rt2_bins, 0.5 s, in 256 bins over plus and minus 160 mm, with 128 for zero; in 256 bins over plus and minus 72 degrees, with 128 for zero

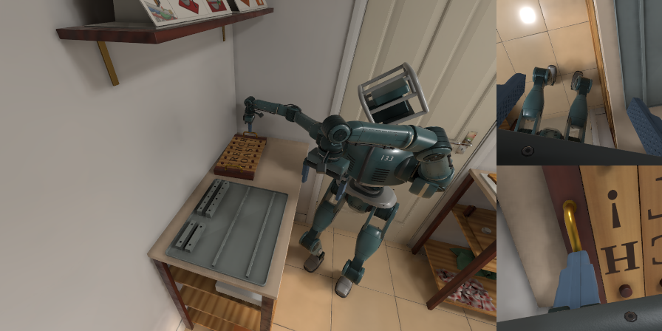R -1 -804 91, 0 0 -100, 87 49 0, 0. L 480 -34 359, 0 0 -100, 0 -100 0, 110. Base. Camera 1024 170 854, -57 -56 -60, -69 72 -1

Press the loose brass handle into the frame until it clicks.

0 128 128 116 128 128 128 255 128 128 128 128 128 128 0 128 128 128
